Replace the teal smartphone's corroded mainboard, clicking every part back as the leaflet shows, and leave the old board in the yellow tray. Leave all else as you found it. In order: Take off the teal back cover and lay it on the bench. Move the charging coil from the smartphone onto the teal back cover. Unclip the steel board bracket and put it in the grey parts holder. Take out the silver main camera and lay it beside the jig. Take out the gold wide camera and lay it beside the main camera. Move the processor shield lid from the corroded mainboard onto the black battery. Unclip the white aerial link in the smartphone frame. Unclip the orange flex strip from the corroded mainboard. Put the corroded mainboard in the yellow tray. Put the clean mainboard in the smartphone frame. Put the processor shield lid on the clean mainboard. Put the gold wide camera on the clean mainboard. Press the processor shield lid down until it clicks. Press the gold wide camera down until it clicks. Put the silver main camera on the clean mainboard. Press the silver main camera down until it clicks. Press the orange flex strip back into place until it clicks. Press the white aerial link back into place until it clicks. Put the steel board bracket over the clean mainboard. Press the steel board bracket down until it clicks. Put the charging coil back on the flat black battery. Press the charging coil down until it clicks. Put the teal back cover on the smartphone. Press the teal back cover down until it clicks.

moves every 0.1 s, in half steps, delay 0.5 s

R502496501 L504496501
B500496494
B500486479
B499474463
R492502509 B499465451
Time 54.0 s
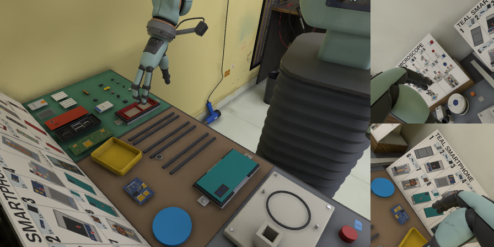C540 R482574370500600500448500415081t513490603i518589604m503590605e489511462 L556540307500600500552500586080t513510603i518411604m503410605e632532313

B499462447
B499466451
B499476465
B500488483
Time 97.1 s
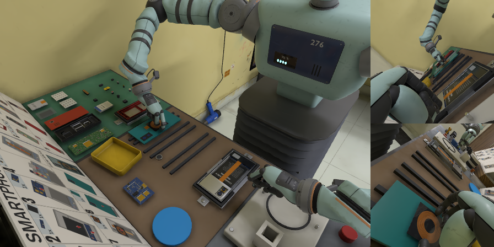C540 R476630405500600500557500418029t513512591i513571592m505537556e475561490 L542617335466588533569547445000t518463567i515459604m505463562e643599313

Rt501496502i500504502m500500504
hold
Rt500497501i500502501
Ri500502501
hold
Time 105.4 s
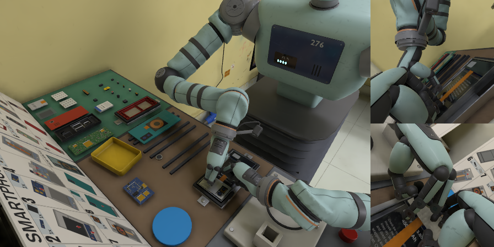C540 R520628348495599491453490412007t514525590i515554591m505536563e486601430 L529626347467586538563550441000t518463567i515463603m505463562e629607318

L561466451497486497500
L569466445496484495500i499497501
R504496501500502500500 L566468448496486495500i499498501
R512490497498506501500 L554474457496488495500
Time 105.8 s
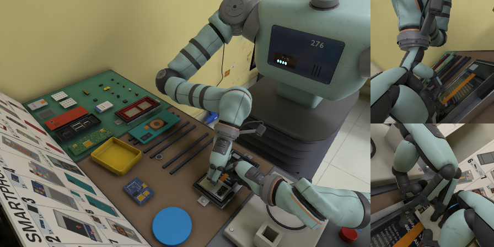C540 R521627347495599491453490412007t514525590i515554591m505536563e487601428 L531623345468587538564549441000t518463567i516469600m505463562e630606317

R518486491498510501500 L539480470497492497500
R513488494498508501500 L521488486499496498500
R504494499 L507496496
hold
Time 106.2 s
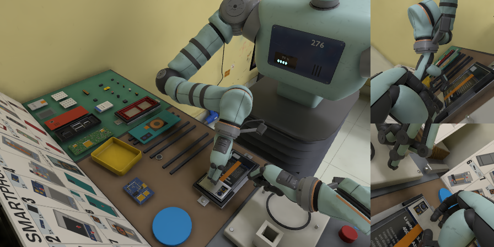C540 R521626347495599491453490412007t514525590i515554591m505536563e487601428 L544616334466589532571546447000t518463567i515462604m505463562e643598313

hold
R505508496500510500500
R512518490500520500500
R512518490500518500500
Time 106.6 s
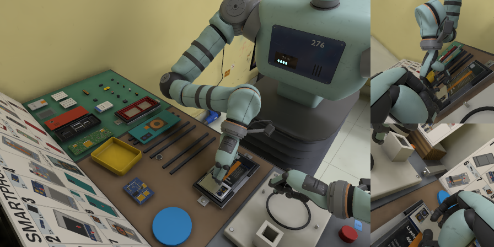C540 R524624345494599490448489415007t514525590i515554591m505536563e490602424 L551613328466590528575544450000t518463567i515462604m505463562e653592312

R509512493500512500500
R504510499
R501508502
R499504502
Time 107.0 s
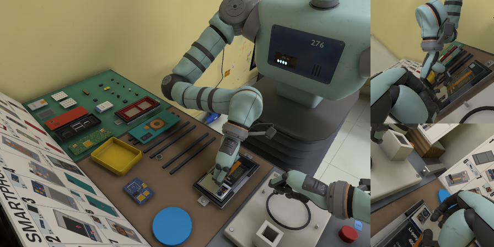C540 R525626344494599491442489419007t514525590i515554591m505536563e494605422 L551613328466590529575544450000t518463567i515462604m505463562e653592312

hold
Ri499500501
hold
Rt501502501i500498501
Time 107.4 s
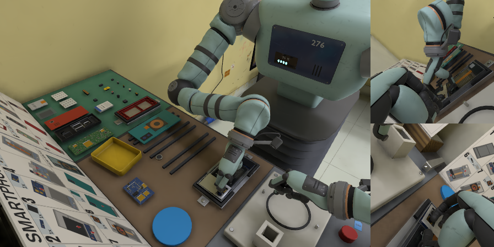C540 R526629343493599491438489422007t514525590i515554591m505536563e497607421 L551613328466590529575544450000t518463567i515462604m505463562e653592312

Rt500504501i500496501
hold
Rt500503500i500495500
Ri500495500
Rt500502500
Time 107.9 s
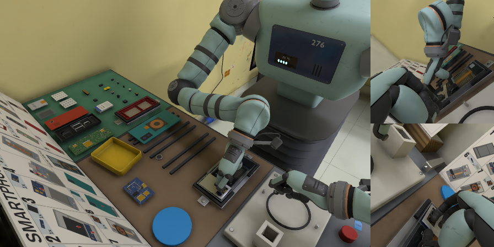C540 R526629343493599491438489422007t514525590i515554591m505536563e497607421 L551613328466590529575544450000t518463567i515462604m505463562e653592312

Ri500496501
Rt500503501
Rt500503500i500496501
Rt500504500i500495500
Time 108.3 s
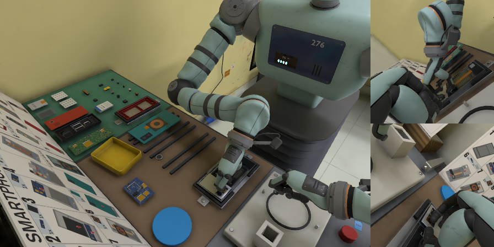C540 R526629343493599491438489422002t514529590i515550591m505536563e497607421 L551613328466590529575544450000t518463567i515462604m505463562e653592312

Rt500500499i500499499
Rt501502498i501497498m500500498
Rm500500497
Rt501503499
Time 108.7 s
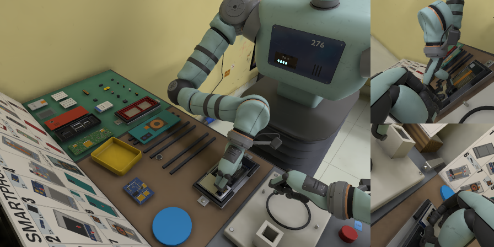C540 R526629343493599491438489422000t514531591i515548591m505536563e497607421 L551613328466590529575544450000t518463567i515462604m505463562e653592312

Rt500503499m500500497
hold
hold
R501496504m500500497e495494497
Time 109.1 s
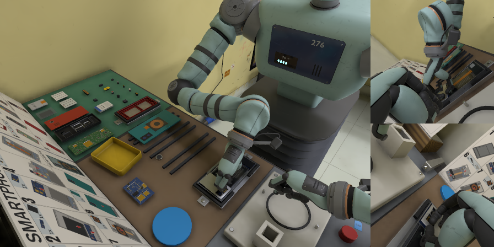C540 R526629343493599491438489422000t515532590i516548591m505537561e497607421 L551613328466590529575544450000t518463567i515462604m505463562e653592312

R501490504
R499480502
R497470505
R483468521
R468472540
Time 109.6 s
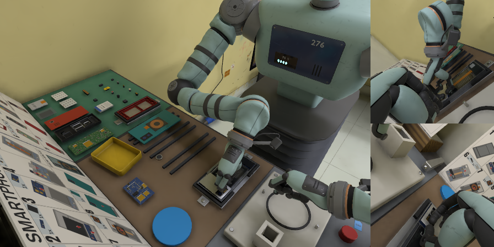C540 R526629343493599491438489422000t515532590i516548591m505537558e497606421 L551613328466590529575544450000t518463567i515462604m505463562e653592312

R455482555500502500500e464496550
R449492562e458490562
R446498566e456488573
R444498566501502502500e458484579
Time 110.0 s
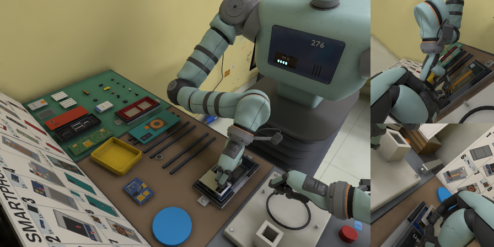C540 R525624345493599491438489422000t515532590i516548591m505537556e496606422 L551613328466590529575544450000t518463567i515462604m505463562e653592312

R444498566e461478582
R446498566e464472585
R446500566502502499500e469466586
R445500564
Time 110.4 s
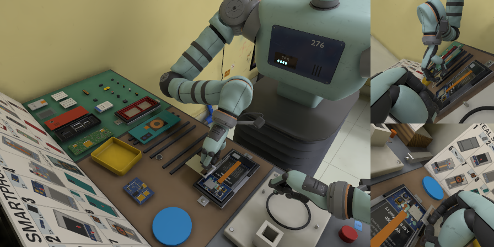C540 R514622357493599491437489423000t515532590i516548591m505537556e487605435 L551613328466590529575544450000t518463567i515462604m505463562e653592312

R447502561500502500500
R453508555
R471526537
R488540516
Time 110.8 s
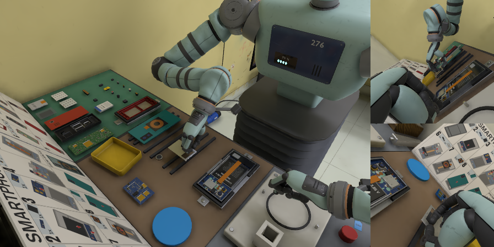C540 R502622371493599491437489424000t515532590i516547591m505537556e479599454 L551613328466590529575544450000t518463567i515462604m505463562e653592312

R497534505
R501520502
R502512499
R502510501
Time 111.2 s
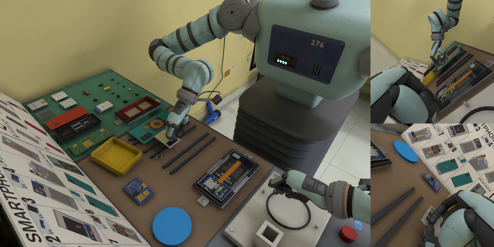C540 R492625382493599491436489424000t515532590i516547591m505537556e477592472 L551613329466590529575544450000t518463567i515462604m505463562e653592312

Ri500497499m500501499
hold
hold
Ri500500501
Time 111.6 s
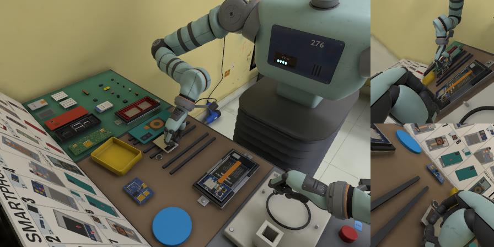C540 R491631383493599491436489424000t515532590i516547591m505537556e479594473 L551613328466590529575544450000t518463567i515462604m505463562e653592312

Rt500498500i499504501m500499503
Rt500494500i499508501m500500504
Rt500493501i499508501m500499506
Rt500494501
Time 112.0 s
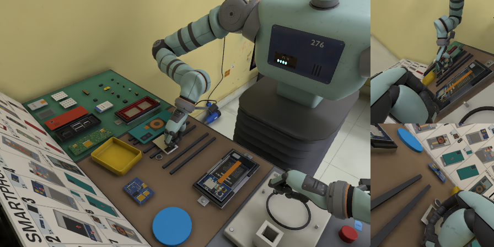C540 R491632383493599491436489424000t515533590i516544590m505537555e479594474 L551613328466590529575544450000t518463567i515462604m505463562e653592312

Rm500499503
Rm500500502
hold
hold
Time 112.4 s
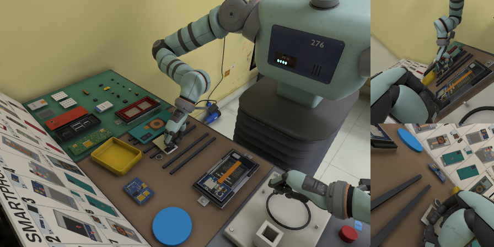C540 R491632383493599491436489424000t515530590i515549591m505537558e479594474 L551613328466590529575544450000t518463567i515462604m505463562e653592312

hold
R500492500t500502499i500499499 L496500516500496500500
R500484500t501506498i501496498m500500499 L488506531500492500500
R501468502t500502499i500498499m500501500 L481514549500486500500i500499500
R504454499t501505498i501495498m500500498 L477518565500482500500
R515458481500490500500t501508496i501493497m500500497e484486467 L472518577500480500500e480538518
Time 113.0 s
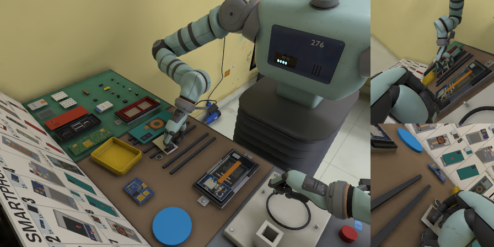C540 R491632383493599491436489424006t515525591i515553592m505536562e479594474 L551613328466590529575544450000t518463567i515462604m505463562e653592312

R528470461502478499500t501509496i502492497 L469520582500480500500e471554529
R536484446502472499500t499496502i499504502m500500502 L472520577500480500500i499497501e469564542
R542496438502468499500m500500502 L475518565498482501500
R546500435502464499500i499506503m500500503 L485522542499488502500i499497501
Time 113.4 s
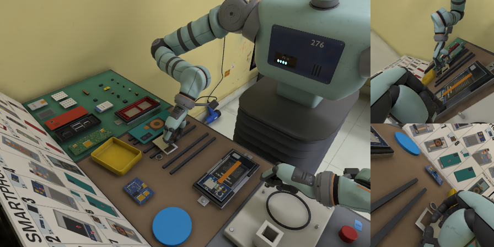C540 R491626383493599491436489424002t515529589i515550590m505537561e478593472 L547616338464590525580544458000t518463568i515462604m505463562e652596314

R548500434501464498500i499502501 L495526520i500499500
R548500434501464498500 L500522506i500499500
R547500432502464499500 L501514502
R545500433502466499500 L501510502i500499501
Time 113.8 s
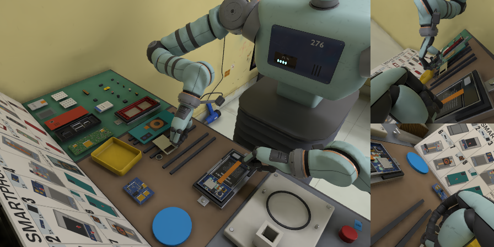C540 R498623373494599492449490414000t515533588i516547589m505536560e476592464 L541621353462590521584543469000t518463568i515462604m505463562e647605319

R546500435501466498500 L502510501i500499500
R544500435499466498500 L502514499i500498501
R542502438499466498500 L498518501i500499500
R532502451501474498500 L498520501i500499500
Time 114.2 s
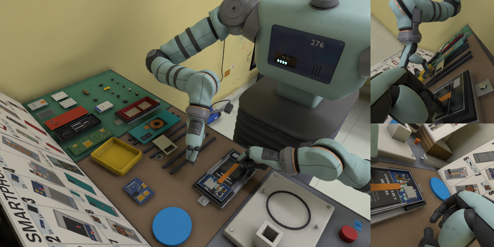C540 R508623358497600493474493404003t515528590i515551591m505536562e476594449 L539626357460590519585544471000t518463568i515462604m505463562e646612326

R521500465499482498500 Li500501500
R510498483 Li500501500
R501498496500496500500 Li499498501
Li500502499
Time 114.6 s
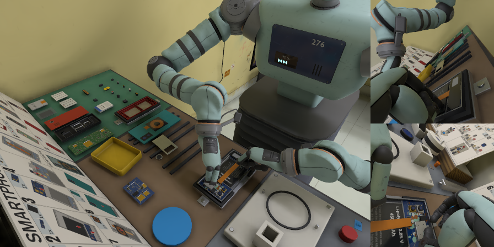C540 R518624344499600494500494400003t514528590i515551591m505536562e479593434 L540626357459589519585545471000t518463567i515459605m505463562e647612327

hold
Li500501500
Li500499500
hold
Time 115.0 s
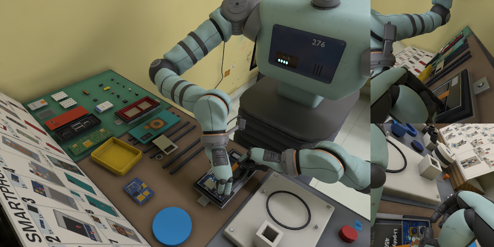C540 R522624337501600495512495401003t514528590i515551591m505536562e482592426 L540627357459589520584545471000t518463567i514459605m505463562e647612327

R496498501
hold
hold
hold
R498510499509500502500
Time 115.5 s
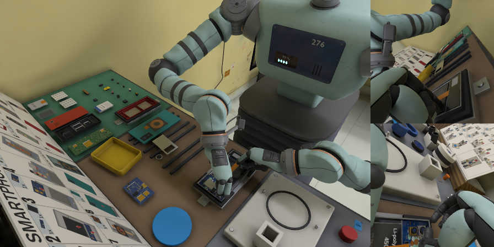C540 R522624337501600495512495401003t514528590i515551591m505536562e482592426 L540627357459589520584545471000t518463567i514460605m505463562e647612327

R495522497517500501500
R497520497513500501500
R498512501 Li499498501
R499504502
R497500505
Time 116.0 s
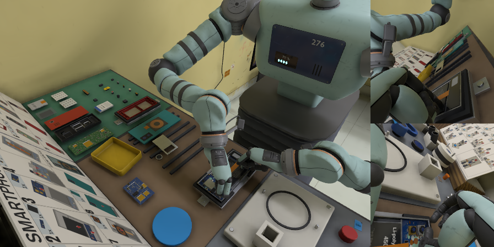C540 R522624337501600495512495401003t514528590i515551591m505536562e481592426 L540627357459589520584545471000t518463567i515460604m505463562e647612327

R498498507 Li499499500
R498498507i500501501
R498498507
R498498507i500499500
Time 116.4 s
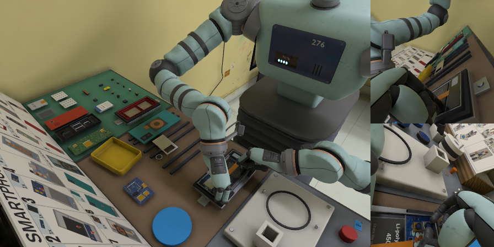C540 R521629337500600503512503401003t514528590i515551591m505536562e482592423 L540627357459589520584545471000t518463567i514460604m505463562e647612327

R498498507 Li499498500
R498498507i500497499
Ri500496499
R497498505i501495499
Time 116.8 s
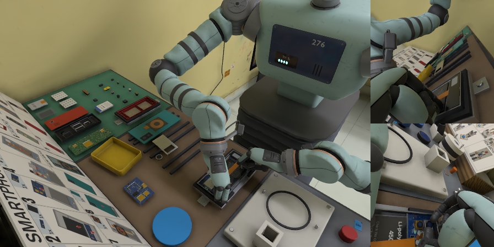C540 R521629338500600503512503401004t514528590i515553592m505536562e482592424 L540627357459589520584545471000t518463567i514459605m505463562e647612327

Ri501495498
R497498505i501494498
Ri501493497
Li499498500
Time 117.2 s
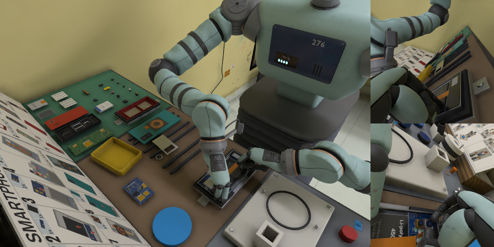C540 R521628339500600503512503401005t514527590i514555593m505536562e482592425 L540627357459589520584545471000t518463567i514460605m505463562e647612327

Ri501492497
Ri501491496
Ri502491496 Li499497500
Ri502490496
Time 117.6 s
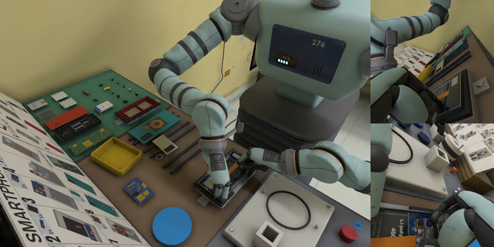C540 R521628339500600503512503401006t514527590i514555593m505536562e481591425 L540627357459589520584545471000t518463567i514459605m505463562e647612327

hold
R501500504i502489495
R500500500 Li499496500
R499500498500500500500
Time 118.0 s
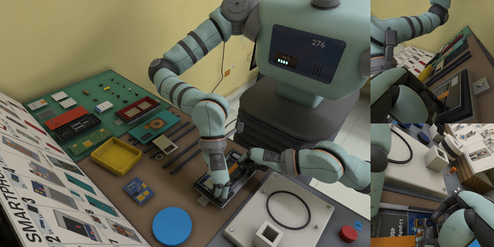C540 R521628339500600503512503401005t514527590i514555593m505536562e481591425 L540627357459589520584545471000t518463567i514459605m505463562e647612327

R501500498i502490495 Li499495501
R501498498 Li499495501
R499498498
R498498499 Li499495501
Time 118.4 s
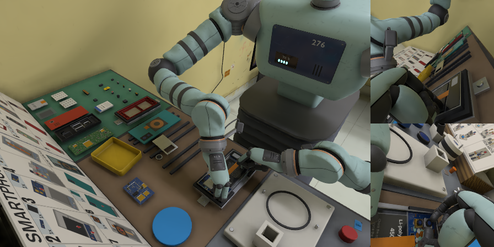C540 R521628339500600503512503401005t514527590i515554593m505536562e482591425 L540627357459589520584545471000t518463567i514459605m505463562e647612327

Ri500495496 Li499494501
Ri500496497
Ri500497498
Ri500498498 Li498493501
